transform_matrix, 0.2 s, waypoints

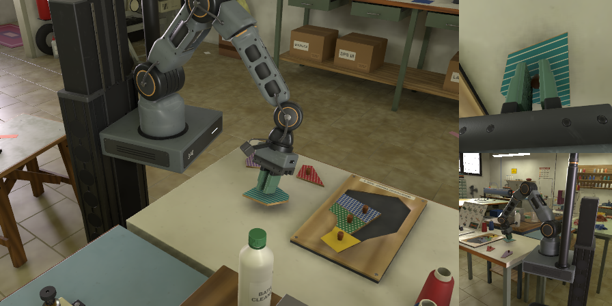R 459 -171 57, -13 -35 -93, -92 38 -1, 13. Base. Camera 723 -1049 677, -33 80 -50, 92 39 1
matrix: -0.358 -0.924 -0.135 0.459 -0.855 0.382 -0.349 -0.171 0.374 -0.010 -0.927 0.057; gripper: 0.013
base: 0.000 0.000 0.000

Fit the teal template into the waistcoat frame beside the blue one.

matrix: -0.249 -0.964 -0.090 0.484 -0.893 0.264 -0.363 -0.164 0.374 -0.010 -0.927 0.077; gripper: 0.000
